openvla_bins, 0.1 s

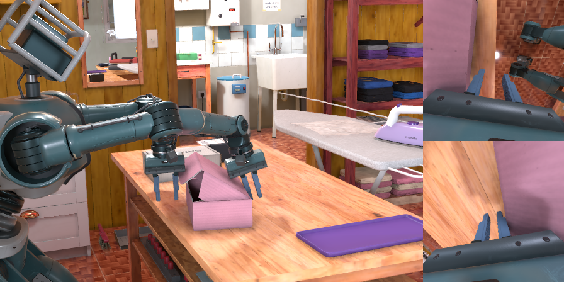R 124 154 1796, 29 93 23, -95 31 -6, 16. L -127 157 1780, 5 98 20, -99 8 -10, 40. Base. Camera 577, -3 -98 -20

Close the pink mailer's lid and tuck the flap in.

128 129 129 128 128 128 39 131 131 129 128 128 128 93 128 128 128
